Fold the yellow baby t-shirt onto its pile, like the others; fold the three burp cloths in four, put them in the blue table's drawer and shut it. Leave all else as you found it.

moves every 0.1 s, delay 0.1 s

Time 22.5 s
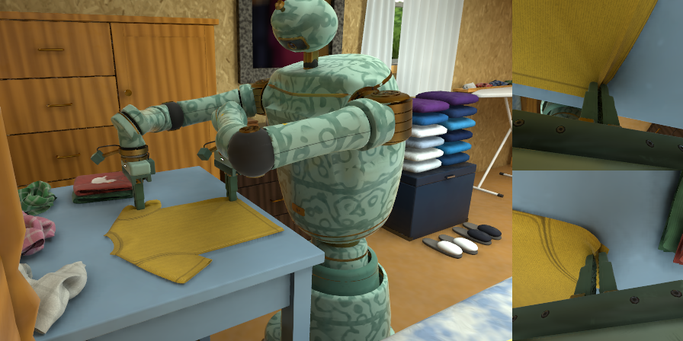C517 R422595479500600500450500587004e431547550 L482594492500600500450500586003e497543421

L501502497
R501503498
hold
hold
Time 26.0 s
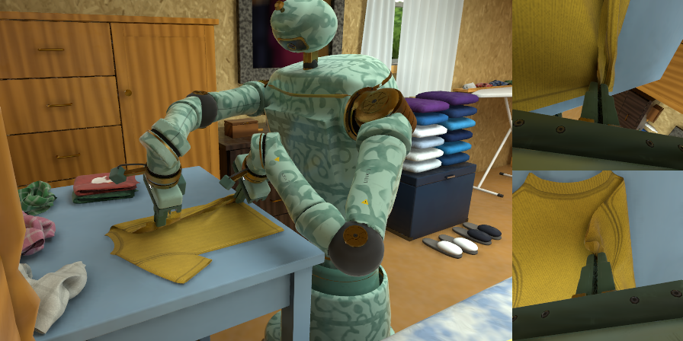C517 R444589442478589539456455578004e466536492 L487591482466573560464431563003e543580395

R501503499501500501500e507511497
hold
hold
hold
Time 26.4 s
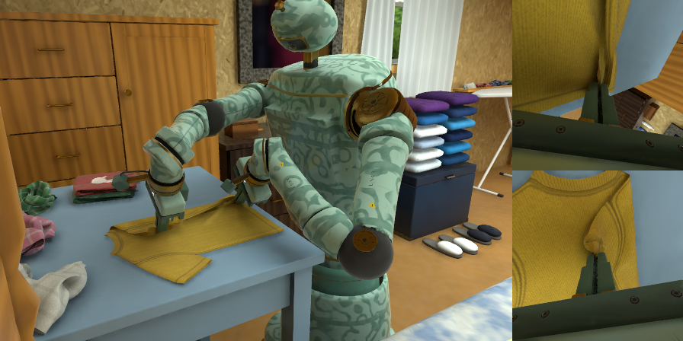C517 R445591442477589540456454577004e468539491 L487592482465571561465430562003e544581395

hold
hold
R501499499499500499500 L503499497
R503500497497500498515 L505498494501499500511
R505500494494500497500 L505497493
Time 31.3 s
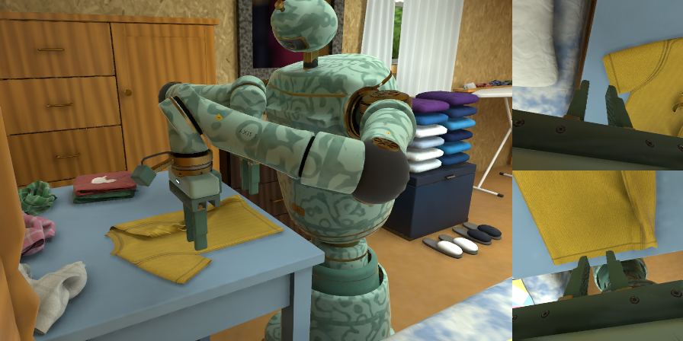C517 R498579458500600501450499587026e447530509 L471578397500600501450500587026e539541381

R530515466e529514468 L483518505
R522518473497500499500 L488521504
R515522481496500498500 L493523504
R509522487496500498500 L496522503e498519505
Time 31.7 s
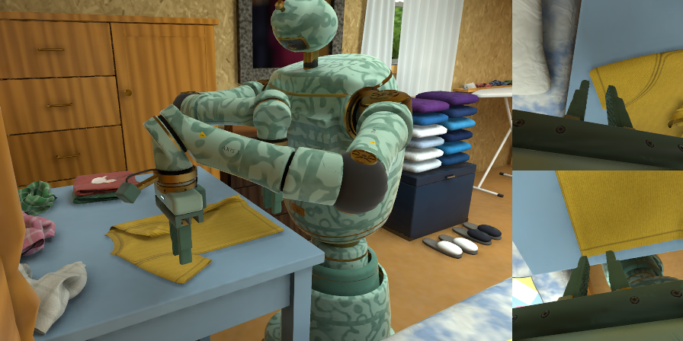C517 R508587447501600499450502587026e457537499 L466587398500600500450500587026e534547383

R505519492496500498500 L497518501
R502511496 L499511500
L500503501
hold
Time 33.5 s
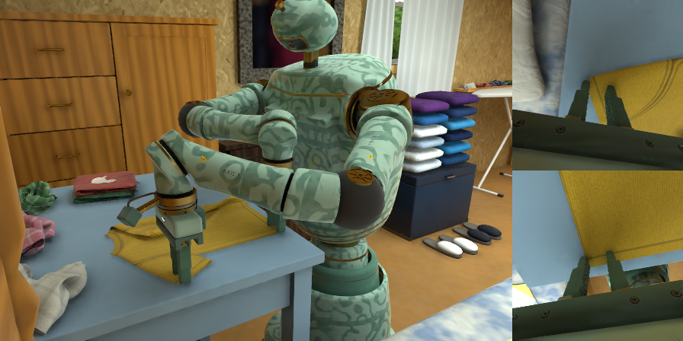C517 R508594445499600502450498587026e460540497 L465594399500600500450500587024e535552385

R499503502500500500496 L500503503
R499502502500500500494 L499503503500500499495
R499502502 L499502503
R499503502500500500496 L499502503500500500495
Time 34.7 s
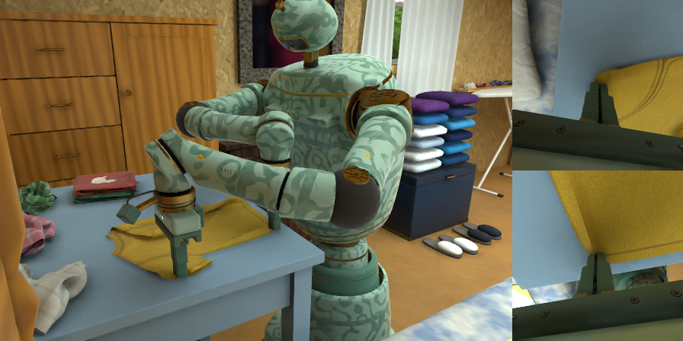C517 R507595448499600501450498587002e458541498 L464594401500600500450500587002e534552385

hold
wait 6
Re500506501
Re501514501
Re502519502
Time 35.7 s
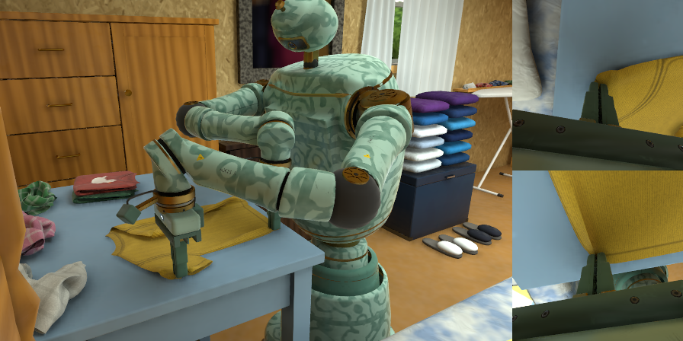C517 R507595448499600501450498587002e458541498 L464594401500600500450500587002e533552385

R499501501499500499500 L500500501
R499498501498500499500e498509504 L499496502499500499500
R499495501497500498500 L498489504498500498500
R499492502495500497500 L497481507497500498500
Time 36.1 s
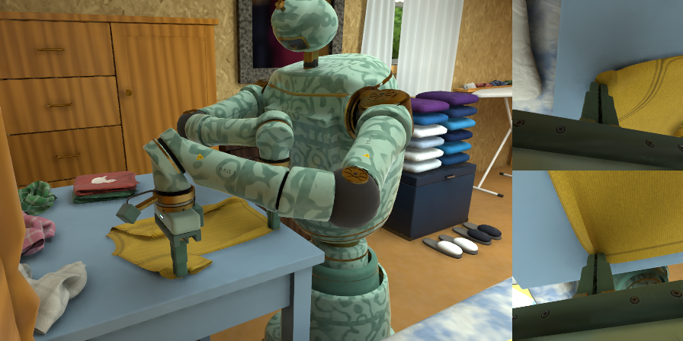C517 R507595448500600500450500587002e457547500 L464593401501600499450501587002e532550386

R499491502494500497500 L496478509497500498500
R499491503494500497500 L495479510497500498500
R499492503495500497500 L494481511497500498500
R498493504496500497500 L493481513497500498500
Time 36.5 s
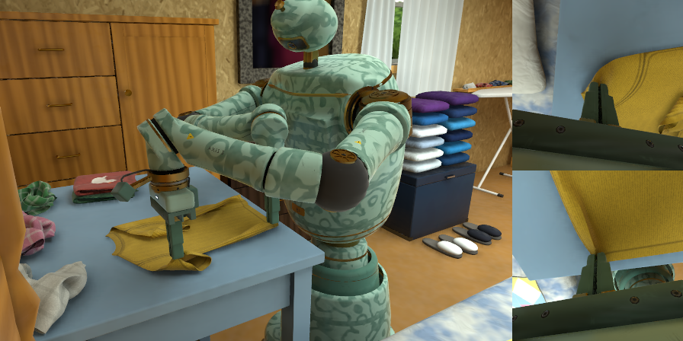C517 R507591449505600492450510586002e454548504 L462585405503600495450506586002e527543387

R498494505496500497500 L492481515497500498500
R498494505495500497500 L491481516497500498500
R497494505495500498500 L491483517497500498500
R497495506496500498500 L491484518497500499500
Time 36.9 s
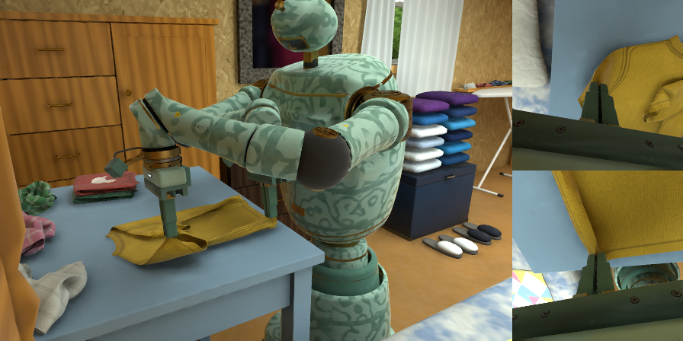C517 R506589450508599486451516585002e451549507 L459579410506599491450511586002e522537390

R497496506496500497500 L491487518496500499500
R497497506496500497500 L491490518496501498500
R497498506496500498500 L490494519497501498500e483494516
R497499507496500498500 L490497519497500499500
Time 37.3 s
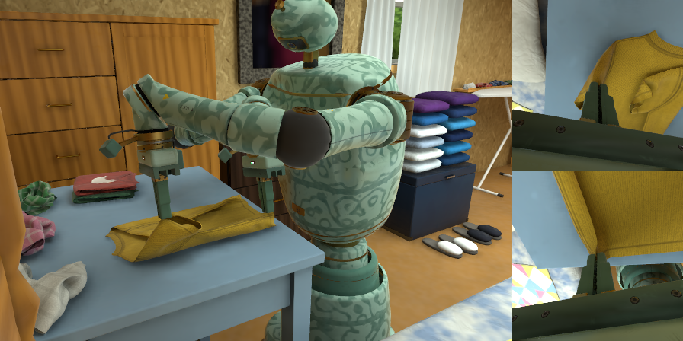C517 R504587453512597480451523584002e448552512 L455573417508599486451516586002e515530395

R497500507495500497500e495514514 L490501519497500499500
R497500507495500497500e496515515 L490502520496500498500
R496500507496500498500e496513515 L491505520496500498500
R496500507496500498500 L490506520497500499500
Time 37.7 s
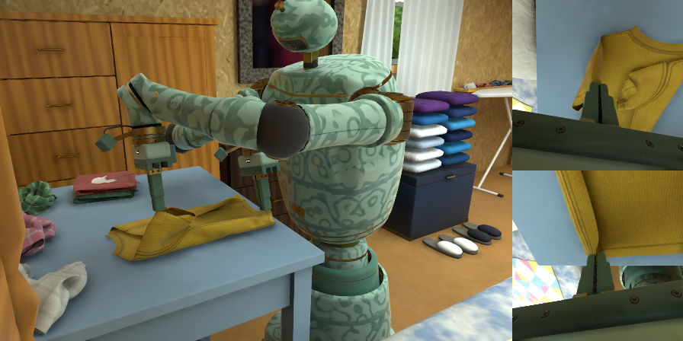C517 R503587456516595473452531582002e445558519 L450573426512597481452522585002e506528405

R496501507496500498500 L490508520497500499500
R497502508496500497500 L490509520496500498500
R496502508496500497500 L490509520496500498500
R496502508496500498500 L490509519497500499500
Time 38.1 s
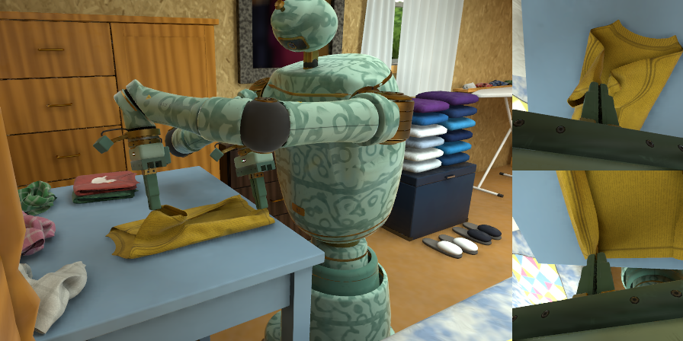C517 R501588459519593468454538580002e443563526 L445577434515596476452528583002e500529415

R496502508495500498500 L491510518497500499500
R497502507496500498500 L492511517496500498500
R496503507496501497500 L492512517496501498500
R496504507496500498500 L493513516496501498500
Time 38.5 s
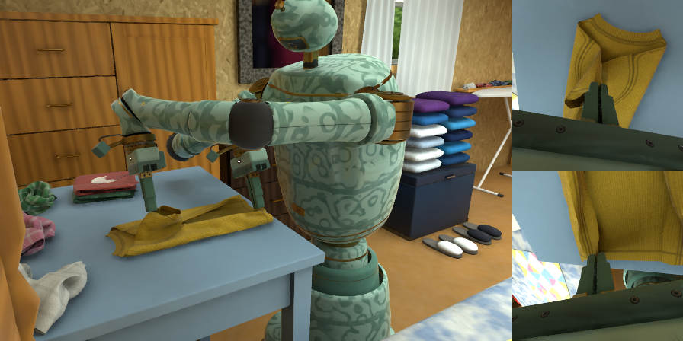C517 R499588461522590463455543578002e443566531 L442581441517595472453532582002e496530422

R497505507496500498500 L493514514496500499500e492513524
R497504506496500498500 L494514513496500499500
R498504505497500498500 L495512510496500499500
R499503504498500498500 L497510508497500499500
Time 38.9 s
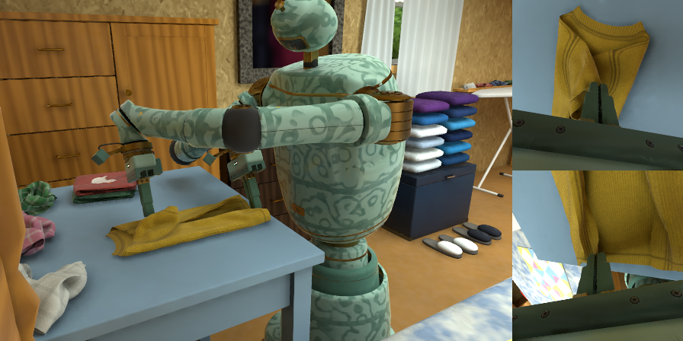C517 R497591464525587457456549575002e443573540 L438588448520592467454539580002e492536435

R499502502498500499500 L498506505
hold
hold
hold
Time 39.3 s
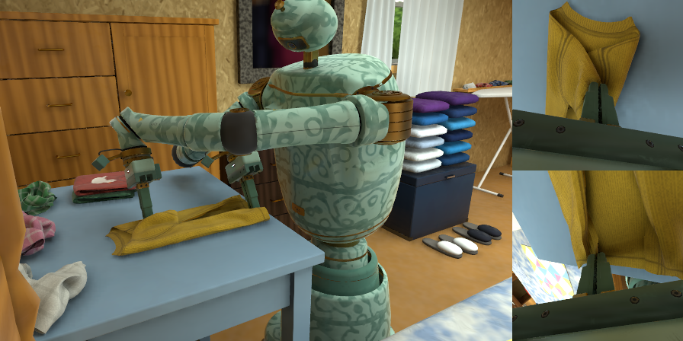C517 R497591465526586455457552574002e444574542 L437590449521591465454541579002e491537437

R501500501
hold
Re505508498
R501499500e513518496
Re519524496
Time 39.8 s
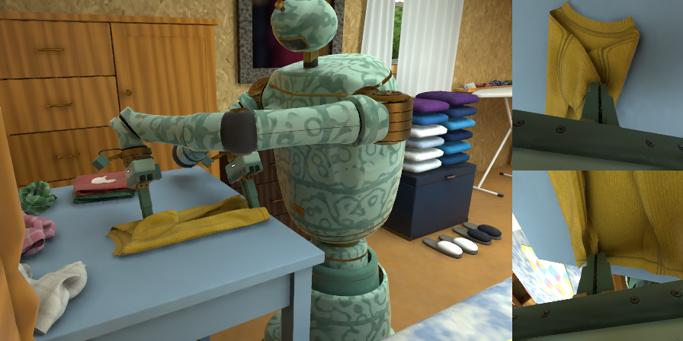C517 R497592465526586456457552574002e446578542 L437590449520591465454540579002e491537437

R500499500e522525496
R500500501500500500510 L501500501500500500510
R500499501500500500505 L500499500500500500505
L500499500
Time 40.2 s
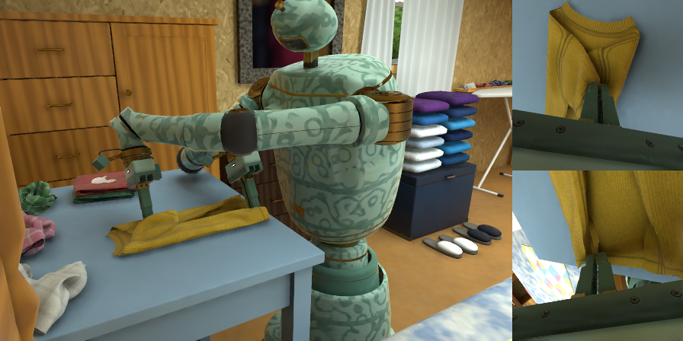C517 R497591465526586455457552574012e447579541 L438590449520591465454540579011e491537437

hold
hold
hold
hold
Re491488501
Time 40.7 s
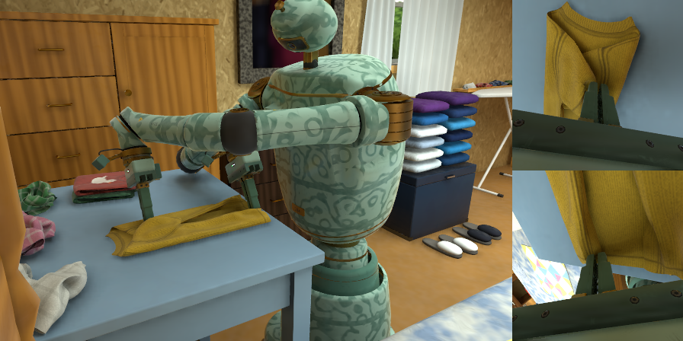C517 R497591465526586456457551574004e447579541 L438590449521591465454540579004e491537437

Re481473503
Re477464503
R501500500e479461502
Re482460501
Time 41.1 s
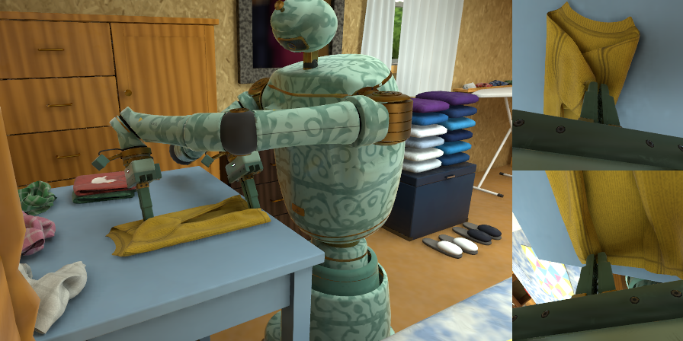C517 R497591465526586455457551574004e439566542 L438590449521591465454540579004e491537437

Re484459500
Re486458499
R500500501e490463499
Re496478499
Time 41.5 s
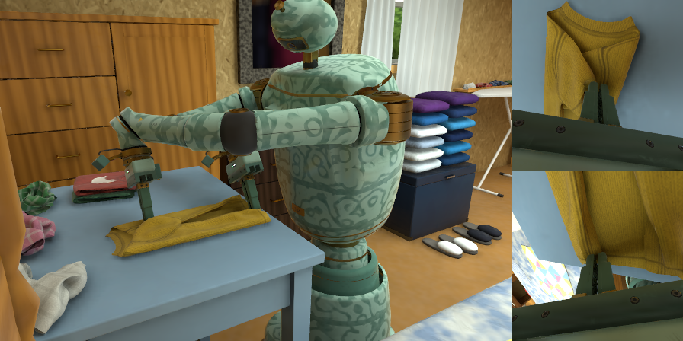C517 R497591465526586455457552574004e434554542 L438590449521591465454540579004e491537437

R501499501
hold
hold
R499498503504499502505 L499499503501500501506
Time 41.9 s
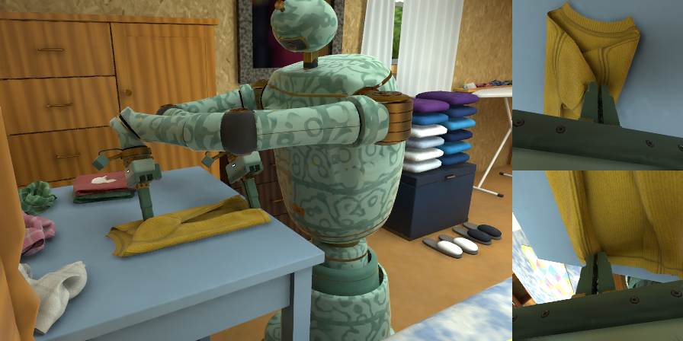C517 R497591465526585455457552574004e433548542 L438590449521591465454540579004e491537437

R497495506507499504511 L497497505502500502511
R495492509510499506500 L496496505504501503500
R493489512512498508500 L497494504506504503500
R489485515511494508500 L499490499507508504500
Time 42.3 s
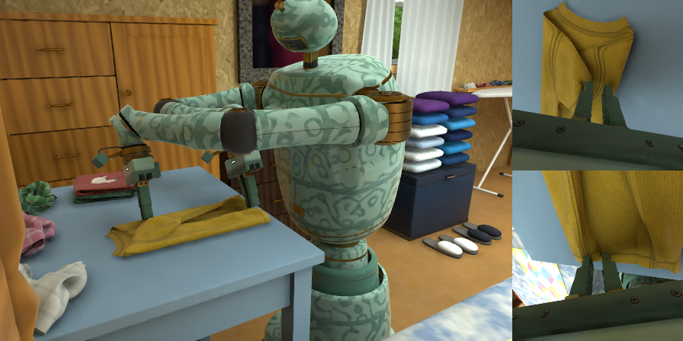C517 R496589467522590463454543578015e433541539 L436589451518593468454537581015e491537437

R487481517509490508504 L501485493507512504504
R483479519508488508500 L503481488507514504500
R481478519508488508500 L505479485508515503500
R478479518508488508500 L506479482508515503500
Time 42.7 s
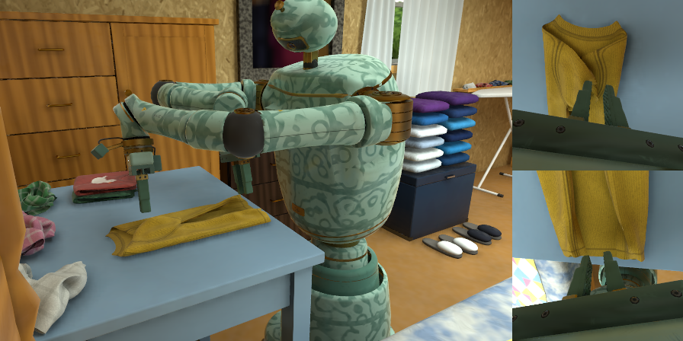C517 R490582474515596477441527576019e432528539 L436584448508597475465526590019e494535426

R478482517508488507503 L506482481507515503504
R479487515507487507500e500489509 L505487483506515503500
R479492511506487507500e500494506 L504492485506516503500
R479496506502487506500 L502496486505516502500
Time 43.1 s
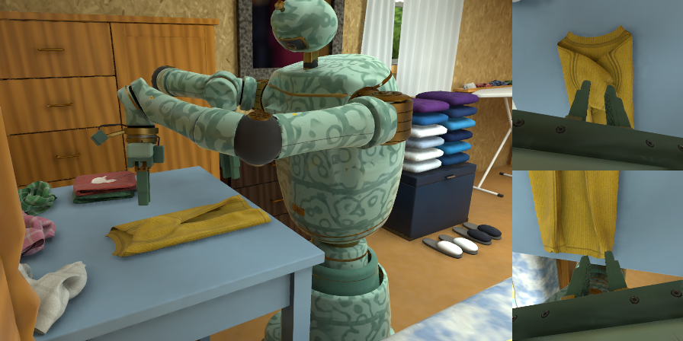C517 R481575481507599489426513567022e432519543 L439576441498599485485515598023e500536414

R479498503499486504500 L502499485503516501500
R478500501498485503500 L501500485502517501500e508516491
R475500499497484502500 L500500485502517502500
R474500496497485502500 L499501485502517502500
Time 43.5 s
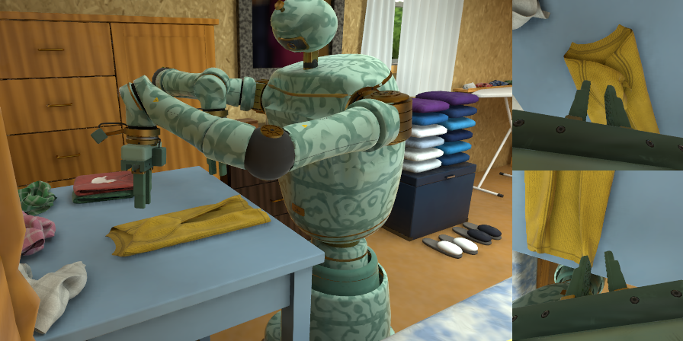C517 R471574483503599490413507548022e431523550 L439575434492599492512509599023e505543407

R472500495497485503500 L499501485502517502500
R471500494497485503500 L499501484502517502500
R470501493497485503500 L499501485502516502500
R469501492497486503500 L498501486501516502500
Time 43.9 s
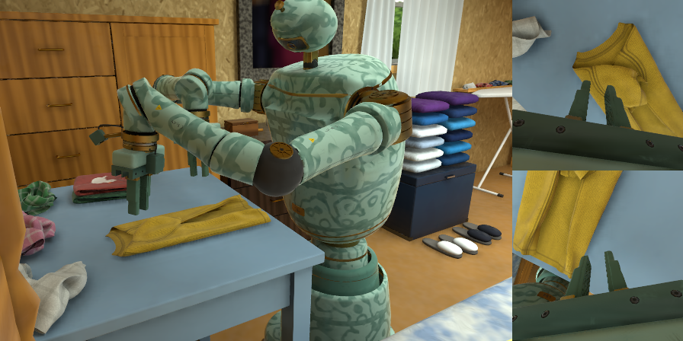C517 R459574480503599486404506527022e430529554 L439576427488599498535507593023e508548404

R469500490497486503500 L497501487501517502500
R469500489497485502500 L497501488502517502500
R469501488497485503500e500517497 L497501489502517502500e501511503
R469501486496485503500 L496502491502517502500
